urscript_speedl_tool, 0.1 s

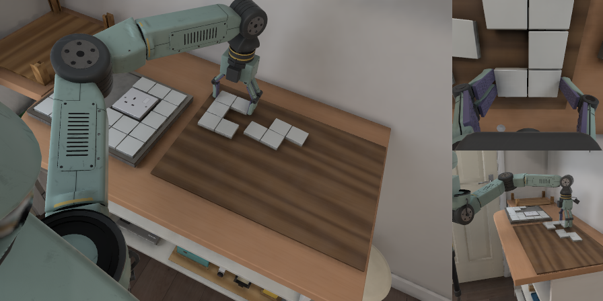R 88 617 683, 1 100 0, -91 1 42, 99. Base. Camera 644, 8 77 63, 99 -11 0

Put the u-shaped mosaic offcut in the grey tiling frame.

speedl(in_tool([0.035, 0.102, -0.063, 0.00, -0.02, 0.58]), a=5)
rq_move(65)
set_base([0.000, 0.000, 0.00])
